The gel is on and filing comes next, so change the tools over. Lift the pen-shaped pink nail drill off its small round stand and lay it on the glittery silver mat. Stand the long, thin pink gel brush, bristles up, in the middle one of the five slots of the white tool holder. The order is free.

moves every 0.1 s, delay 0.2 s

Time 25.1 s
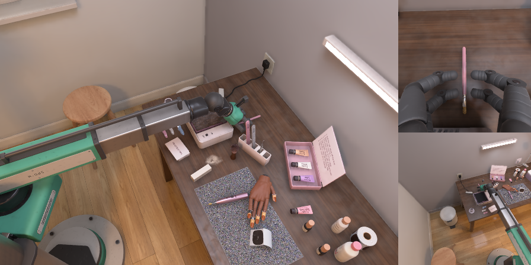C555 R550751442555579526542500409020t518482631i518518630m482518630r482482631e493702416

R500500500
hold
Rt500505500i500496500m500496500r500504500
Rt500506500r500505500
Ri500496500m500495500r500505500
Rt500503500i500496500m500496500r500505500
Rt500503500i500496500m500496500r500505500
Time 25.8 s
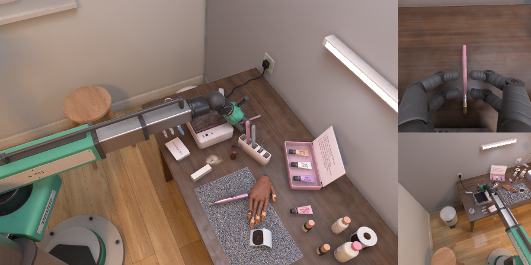C555 R550751442555580525542500409014t518486631i518515630m482516630r482485631e493702416

Rt500503500i500496500m500496500r500505500
Rt500503500i500496500m500496500r500505500
Rt500504500i500496501m500495501r500505500
Rt500504500i500496500m500500501r500501500
Rt500504500i500495500m500500499r500500499
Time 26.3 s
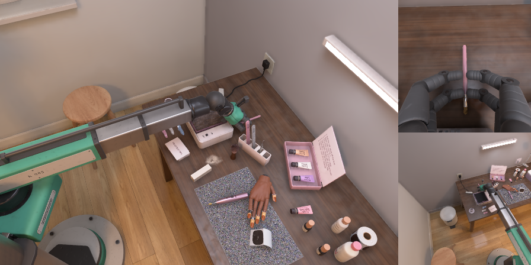C555 R550751442555580525542500409003t518491631i518510630m482510630r482491631e493702416

Rt500502498i500495497m500493496r500507496
Rt500503496i500493495m500490494r500510494
Rt500500499i500499498m500495498r500505498
Ri500499499
hold
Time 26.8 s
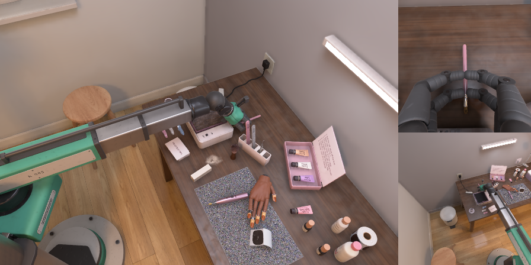C555 R550751442555580525542500409000t518494630i518506630m482510631r482492631e493702416

Rt500500499
R500496500e501495500
R500488500e501487500
R500479500e499481500
R500474500t500506496i500491494m500488492r500512492e498478499
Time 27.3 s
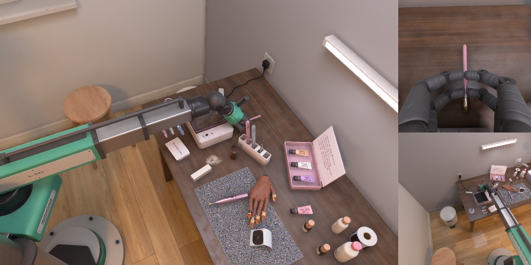C555 R550750442555580525542500409000t518493630i518507630m482510631r482492632e493700416

R500473500t500511492i500483488m500479485r500520485e498478499
R500476500t500509494i500487491m500482488r500518487e500478500
R500482500t500504498i500493496m500488493r500512492e503479501
R500490500t500499501i500501500m500494497r500506497e502489501
Rt500498501i500502501m500495498r500505498
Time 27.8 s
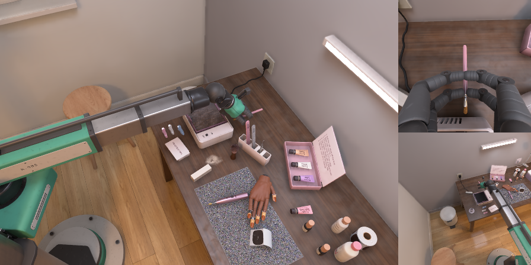C555 R550738442555579526542500409000t518494628i518505628m482510631r482492631e493690416

R500501500r500505497
hold
Rt500505496i500492495m500488492r500512492
Rt500511492i500484488m500479485r500520485
R499500500499498499500t500514490i500480485m500475480r500525480
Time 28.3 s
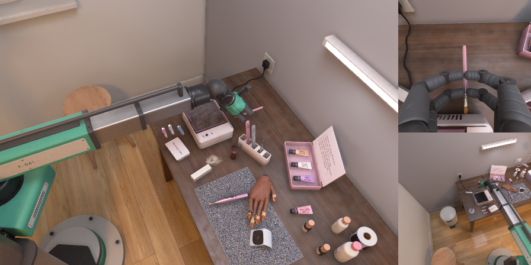C555 R550736442555580525542500409000t518492630i518507629m482510632r482492632e493687416

R498498499497495497500t500509494i500487490m500479485r500521485
R496496498495491494500t500504497i500492495m500485490r500516490
R495495497493488493500t500499500i500498499m500490494r500510494
R494495496492486492500t500496501i500503501m500495497r500505497
R494495496491486491500t500497501i500504501
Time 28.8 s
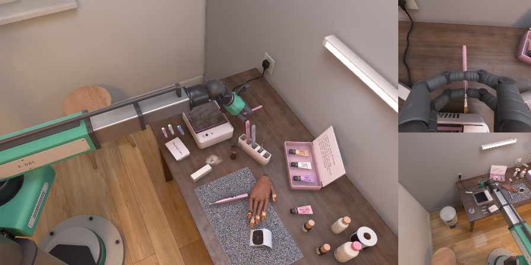C555 R549735442556578526549494413000t518494628i518505628m482510632r482492632e491687416

R494494496491486491500i500503501
R495494496491486491500t500506497i500493495m500487491r500513491
R495495495491487491500t500512492i500483488m500479484r500521484
R495495494491487491500t500514491i500481486m500475480r500525480
R494495494491487491500t500508495i500487492m500479485r500521485
